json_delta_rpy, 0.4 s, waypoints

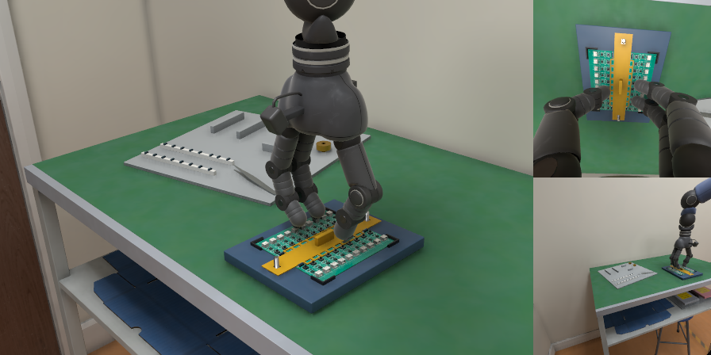R 765 -264 833, 1 1 -100, -19 98 1, 37, tips 0 -32 176, 15 29 178, -15 27 178. Camera 390 -819 1189, 43 80 -41, 87 -50 -5

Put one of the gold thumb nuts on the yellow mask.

{"arm": {"position": {"x": 43.3, "y": 63.4, "z": 26.1}, "rotation": {"roll": -0.5, "pitch": 0.3, "yaw": 13.8}, "grip": 0.20, "thumb": {"thumb_x": 0.0, "thumb_y": 5.1, "thumb_z": -0.4}, "index": {"index_x": 0.0, "index_y": -4.0, "index_z": -0.5}, "middle": {"middle_x": 0.0, "middle_y": -2.7, "middle_z": -0.4}}}
